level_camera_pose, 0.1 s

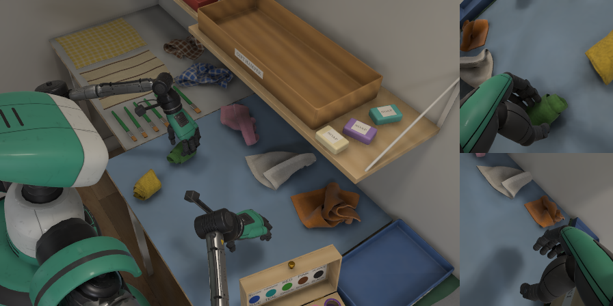R 45 963 572, 1 100 0, 75 -1 66, 60, tips 15 9 124, 21 84 125, 4 84 125, -13 85 121, -27 87 109. L -152 1038 950, -15 98 14, -72 -20 67, 37, tips 15 -21 124, 21 -73 125, 4 -73 125, -13 -73 122, -27 -75 109. Base. Camera 1092, 1 75 67, 100 -1 0
R511741393501600500575499566060t500500500i500500500m500500500r500500500l500500500 L462760487485598514428480567037t500500500i500500500m500500500r500500500l500500500 B500500500

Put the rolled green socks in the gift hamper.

L462759488486598512428482567038i500499500r500499500
